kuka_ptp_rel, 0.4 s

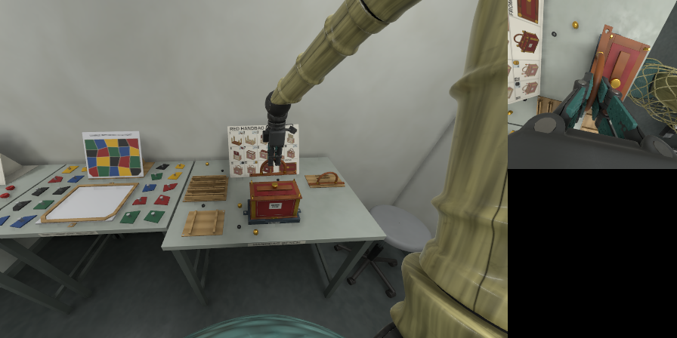R joints 156 12 6 111 -19 -48 115, 681 -257 257, 0 -1 -100, -98 21 -1, 11. Torso joints 605. Base. Camera 134 -23 648, 78 -21 -59, -26 -97 0

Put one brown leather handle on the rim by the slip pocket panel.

PTP_REL {A1 -0.17, A2 -0.07, A3 -0.04, A4 0.08, A5 0.01, A6 0.26, A7 0.01}
GRIP(0.5)
